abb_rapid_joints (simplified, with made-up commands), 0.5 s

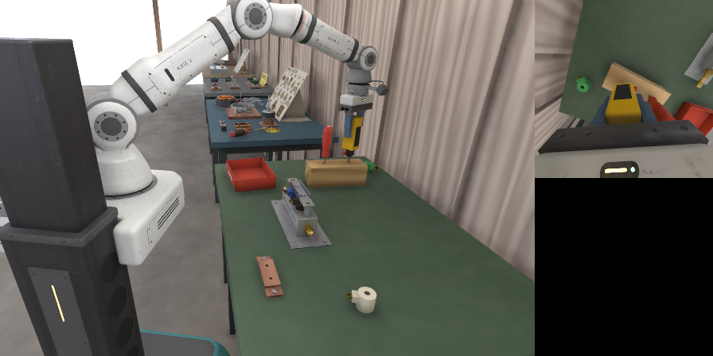R joints 58 51 60 -1 69 75, 420 -590 1023, -2 0 -100, -74 68 1, 42. Torso joints 552. Base. Camera -617 -439 1310, 91 11 -41, 12 -99 2
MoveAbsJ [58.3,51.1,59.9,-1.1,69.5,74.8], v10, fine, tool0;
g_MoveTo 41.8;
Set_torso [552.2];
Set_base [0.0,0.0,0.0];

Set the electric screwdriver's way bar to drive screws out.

MoveAbsJ [58.3,50.9,60.3,-0.8,68.9,76.2], v10, fine, tool0;
g_MoveTo 73.8;
Set_base [0.2,0.0,0.0];
